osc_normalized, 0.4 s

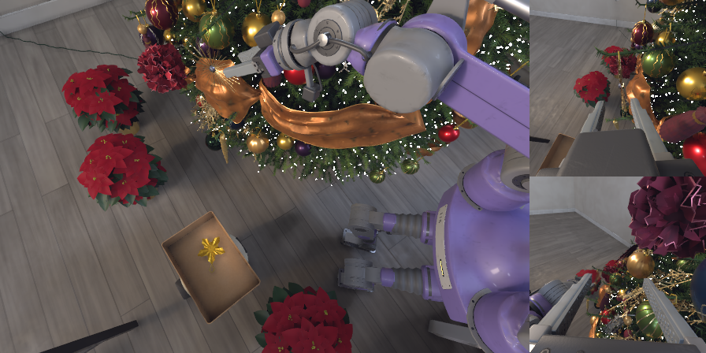R 392 -242 1286, 89 -13 -43, -8 -99 13, 80. L 626 -171 960, 70 -26 -66, -35 -94 0, 40. Camera 504 212 1356, 4 -38 -93, -97 -22 5

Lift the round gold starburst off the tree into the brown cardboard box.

[0.000, 0.000, 0.000, 0.000, 0.000, 0.000, -1.00, -0.001, -0.044, 0.006, 0.000, 0.000, 0.000, -0.01]
